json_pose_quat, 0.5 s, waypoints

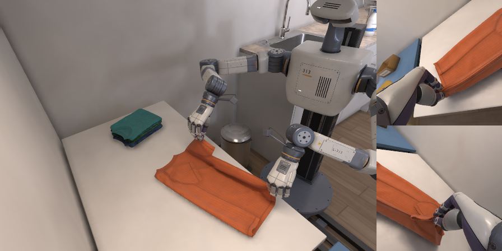R 637 -235 937, 14 1 -99, 99 5 14, 0, tips 15 39 125, 22 52 126, 4 49 126, -13 47 122, -27 49 109. L 619 97 855, -5 0 -100, -100 -5 5, 0, tips 15 -38 125, 22 -51 126, 4 -49 126, -13 -47 121, -28 -49 109. Base. Camera 1179 300 1567, -54 -60 -59, -70 71 -8
{"right": {"position": [0.637, -0.235, 0.937], "rotation": [0.049, 0.686, 0.724, 0.052], "gripper": 0.000, "thumb": [0.015, 0.039, 0.125], "index": [0.022, 0.052, 0.126], "middle": [0.004, 0.049, 0.126], "ring": [-0.013, 0.047, 0.122], "little": [-0.027, 0.049, 0.109]}, "left": {"position": [0.619, 0.097, 0.855], "rotation": [0.016, 0.726, -0.687, -0.016], "gripper": 0.000, "thumb": [0.015, -0.038, 0.125], "index": [0.022, -0.051, 0.126], "middle": [0.004, -0.049, 0.126], "ring": [-0.013, -0.047, 0.121], "little": [-0.028, -0.049, 0.109]}, "base": [0.000, 0.000, 0.000]}

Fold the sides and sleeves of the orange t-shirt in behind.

{"right": {"position": [0.693, -0.233, 0.928], "rotation": [-0.031, 0.689, 0.723, -0.034], "thumb": [0.017, 0.060, 0.117], "index": [0.020, 0.039, 0.121], "middle": [0.004, 0.043, 0.123]}, "left": {"position": [0.643, 0.097, 0.851], "rotation": [0.124, 0.715, -0.678, -0.116], "thumb": [0.017, -0.058, 0.117], "index": [0.020, -0.038, 0.121], "middle": [0.005, -0.043, 0.123]}}
